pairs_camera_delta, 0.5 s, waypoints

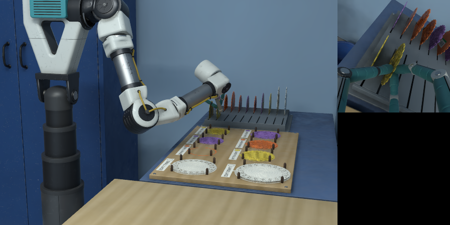R 210 -25 2093, 23 42 88, 96 6 -28, 0, tips 0 -7 199, 4 4 199, -5 4 199. Base. Camera 1300, 0 -98 -22

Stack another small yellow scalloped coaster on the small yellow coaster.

position x=-4 y=-32 z=-25 rotation rx=+0.0 ry=+0.0 rz=+0.0 grip=+1 thumb thumb_x=+0 thumb_y=+11 thumb_z=-4 index index_x=-10 index_y=-8 index_z=-5 middle middle_x=+11 middle_y=-8 middle_z=-5 | base forward=+0 left=+0 turn_left=+0.0
